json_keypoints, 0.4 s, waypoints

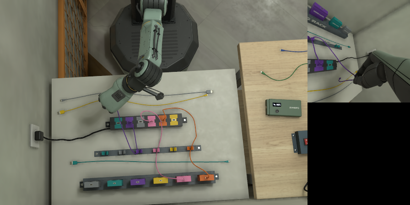R 587 -195 1024, -30 -28 -91, 67 -74 1, 0, tips 21 50 149, 23 64 151, 8 54 76, -14 52 67. Base. Camera 860 -53 2269, -20 1 -98, 5 100 0
{"arm": {"points": [622.3, -161.1, 1133.4, 579.9, -187.9, 1023.9, 593.4, -202.7, 1024.2], "thumb": [21.3, 50.0, 149.3], "index": [23.2, 63.6, 150.8], "middle": [7.9, 53.8, 76.1], "ring": [-13.6, 52.0, 67.3]}, "base": [0.0, 0.0, 0.000]}

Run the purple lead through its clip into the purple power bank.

{"arm": {"points": [599.8, -173.4, 1118.7, 563.7, -187.0, 1004.6, 575.3, -203.3, 1004.6], "thumb": [21.3, 65.4, 143.5], "index": [24.4, 47.5, 144.7], "middle": [7.8, 53.8, 76.8], "ring": [-13.6, 52.0, 67.2]}, "base": [0.1, 0.0, 0.000]}
